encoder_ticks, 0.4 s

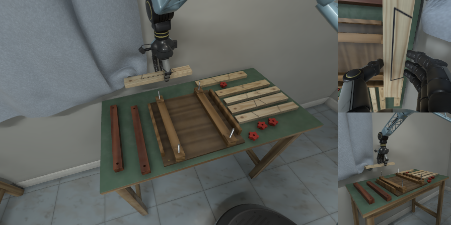R joints -12 51 -20 72 18 56 8, 900 7 956, 6 -2 -100, 95 -31 7, 53, tips 0 -40 175, 30 37 178, 0 36 178, -30 36 178. Torso joints 503. Base. Camera 330 337 1385, 58 -34 -74, -56 -83 -5
1907,2626,1816,2871,2248,2686,2144,53,0,-40,175,30,37,178,0,36,178,-30,36,178,503,0,0,2048

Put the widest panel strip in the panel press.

1863,2500,1795,3085,2245,2606,2121,38,0,-22,171,30,27,176,0,26,176,-30,27,176,504,0,0,2048
